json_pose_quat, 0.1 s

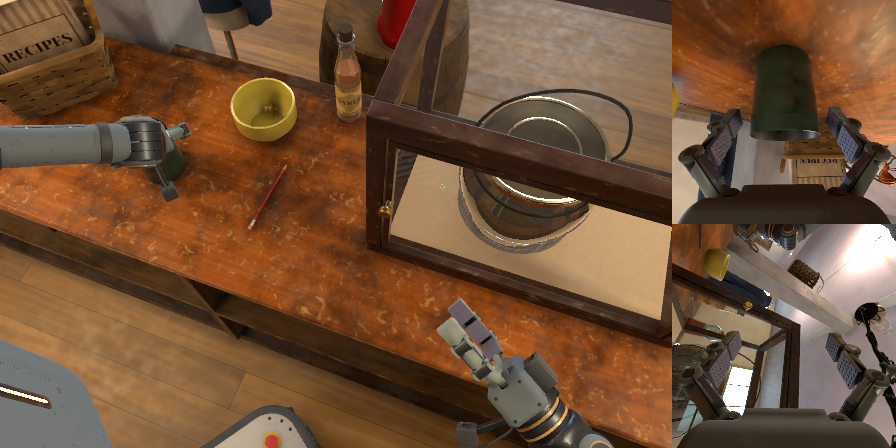R 476 3 235, -11 97 21, -48 -24 84, 106. L 279 589 79, 6 61 -79, -100 10 0, 106. Camera 276 -101 878, 21 40 -89, 83 -56 -5
{"right": {"position": [0.476, 0.003, 0.235], "rotation": [0.163, -0.197, 0.595, 0.762], "gripper": 0.106}, "left": {"position": [0.279, 0.589, 0.079], "rotation": [0.238, -0.636, 0.702, 0.216], "gripper": 0.106}}

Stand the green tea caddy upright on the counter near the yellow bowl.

{"right": {"position": [0.477, 0.002, 0.235]}, "left": {"position": [0.284, 0.560, 0.114], "rotation": [0.237, -0.636, 0.702, 0.217]}}
